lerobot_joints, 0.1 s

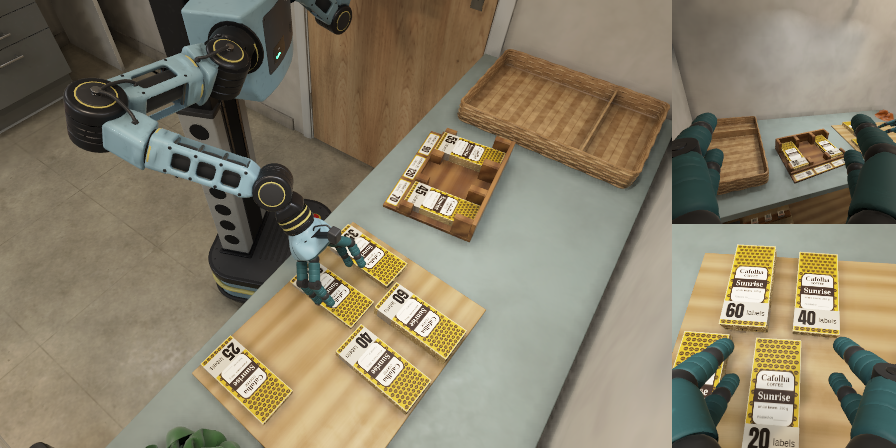R joints 64 122 -81 127 -114 39 -46, 376 -541 932, 57 -24 -79, -39 -92 0, 85, tips 19 -51 131, 19 51 131, -19 51 131, -19 -51 131. L joints 18 31 52 143 -81 91 -88, 355 273 1227, 75 -66 -7, -65 -76 5, 112, tips 19 66 131, 19 -66 131, -19 -66 131, -19 66 131. Torso joints 657. Base. Camera 471 -986 1687, -13 60 -79, 98 22 0
{"right_j1.pos": 63.8, "right_j2.pos": 122.5, "right_j3.pos": -81.4, "right_j4.pos": 126.7, "right_j5.pos": -114.2, "right_j6.pos": 39.2, "right_j7.pos": -45.6, "right_grip.pos": 76, "right_thumb_x.pos": 18.6, "right_thumb_y.pos": -50.9, "right_thumb_z.pos": 130.8, "right_index_x.pos": 18.6, "right_index_y.pos": 50.8, "right_index_z.pos": 131.3, "right_middle_x.pos": -18.6, "right_middle_y.pos": 50.8, "right_middle_z.pos": 131.4, "right_ring_x.pos": -18.6, "right_ring_y.pos": -51.0, "right_ring_z.pos": 131.2, "left_j1.pos": 18.2, "left_j2.pos": 31.4, "left_j3.pos": 52.3, "left_j4.pos": 143.4, "left_j5.pos": -80.5, "left_j6.pos": 91.0, "left_j7.pos": -88.5, "left_grip.pos": 100, "left_thumb_x.pos": 18.6, "left_thumb_y.pos": 66.1, "left_thumb_z.pos": 131.0, "left_index_x.pos": 18.6, "left_index_y.pos": -66.1, "left_index_z.pos": 131.0, "left_middle_x.pos": -18.6, "left_middle_y.pos": -66.1, "left_middle_z.pos": 131.0, "left_ring_x.pos": -18.6, "left_ring_y.pos": 66.2, "left_ring_z.pos": 131.0, "t1.pos": 657.4, "forward.pos": 0.0, "left.pos": 0.0, "turn_left.pos": 0.0}

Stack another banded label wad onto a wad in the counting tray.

{"right_j1.pos": 63.1, "right_j2.pos": 128.8, "right_j3.pos": -84.7, "right_j4.pos": 119.2, "right_j5.pos": -99.7, "right_j6.pos": 31.9, "right_j7.pos": -64.0, "right_grip.pos": 77, "right_thumb_x.pos": 18.6, "right_thumb_y.pos": -50.3, "right_thumb_z.pos": 130.7, "right_index_x.pos": 18.6, "right_index_y.pos": 50.6, "right_index_z.pos": 131.2, "right_middle_x.pos": -18.6, "right_middle_y.pos": 51.0, "right_middle_z.pos": 131.2, "right_ring_x.pos": -18.6, "right_ring_y.pos": -51.7, "right_ring_z.pos": 131.0, "left_j1.pos": 18.3, "left_j2.pos": 31.6, "left_j3.pos": 52.2, "left_j4.pos": 143.3, "left_j5.pos": -80.5, "left_j6.pos": 91.0, "left_j7.pos": -88.3, "left_grip.pos": 100, "left_thumb_x.pos": 18.6, "left_thumb_y.pos": 66.1, "left_thumb_z.pos": 131.0, "left_index_x.pos": 18.6, "left_index_y.pos": -66.2, "left_index_z.pos": 131.0, "left_middle_x.pos": -18.6, "left_middle_y.pos": -66.2, "left_middle_z.pos": 131.0, "left_ring_x.pos": -18.6, "left_ring_y.pos": 66.2, "left_ring_z.pos": 131.0, "t1.pos": 656.8, "forward.pos": -0.1, "left.pos": 0.0, "turn_left.pos": 0.0}
